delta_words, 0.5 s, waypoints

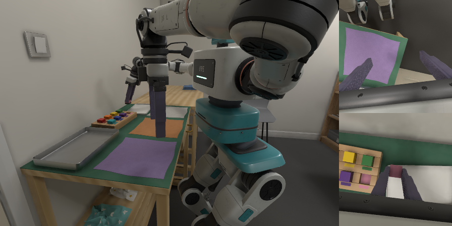R -281 258 1098, -34 94 8, 23 0 97, 31. L -37 175 449, 0 100 0, 20 0 -98, 128. Base. Camera 357, 0 31 95, 100 1 0

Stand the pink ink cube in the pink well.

R right 16 down 7 near 91 cw 2 close 5 B500500500
